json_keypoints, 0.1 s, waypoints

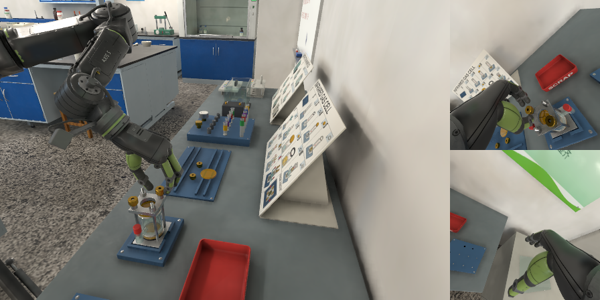R 502 -148 423, 0 0 -100, 100 0 0, 96, tips 15 -12 123, 21 106 124, 4 106 125, -13 107 122, -28 104 102. L 473 281 141, 4 13 -99, -95 -32 -8, 25, tips 15 -27 124, 23 -67 125, 6 -67 125, -10 -40 66, -22 -39 59. Base. Camera 787 -55 467, -38 79 -48, 90 44 1
{"right": {"points": [502.2, -147.7, 543.2, 443.8, -147.6, 423.4, 559.8, -147.6, 423.0], "thumb": [14.9, -12.0, 123.1], "index": [21.1, 105.6, 124.2], "middle": [3.9, 106.3, 125.3], "ring": [-12.5, 106.7, 121.6], "little": [-28.1, 104.4, 102.2]}, "left": {"points": [468.6, 265.5, 259.9, 451.6, 274.1, 139.3, 494.3, 288.5, 142.8], "thumb": [14.9, -26.7, 124.0], "index": [23.5, -66.7, 125.2], "middle": [6.4, -67.0, 124.7], "ring": [-9.7, -40.0, 66.3], "little": [-21.5, -39.3, 59.4]}, "base": [0.0, 0.0, 0.000]}

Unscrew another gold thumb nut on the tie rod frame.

{"right": {"points": [502.2, -148.5, 543.3, 443.9, -148.4, 423.4, 559.9, -148.4, 423.2]}, "left": {"points": [465.6, 269.6, 259.5, 451.8, 281.3, 138.8, 496.5, 284.9, 142.4], "thumb": [15.2, -26.1, 124.1], "index": [24.4, -66.3, 125.2], "middle": [5.9, -67.7, 124.8], "little": [-21.4, -39.3, 59.9]}, "base": [0.0, -0.1, 0.000]}
